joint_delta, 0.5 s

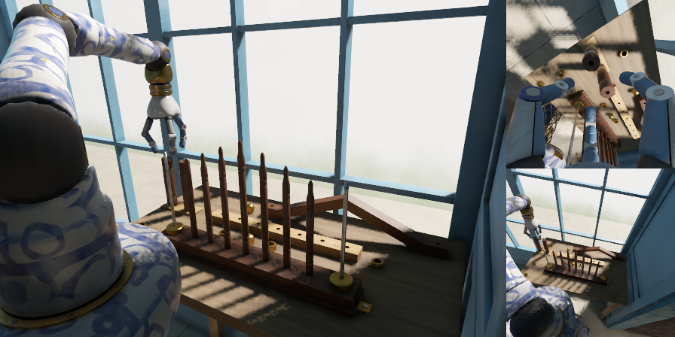R joints -60 63 -59 65 51 78 67, 551 316 205, -2 -2 -100, 51 -86 0, 69, tips 0 -36 147, 48 28 147, -31 18 147. Torso joints 571. Base. Camera -115 -400 473, 79 51 -34, 53 -85 -4

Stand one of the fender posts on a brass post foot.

R533549519395514505560501t500500500i500500500m500500500
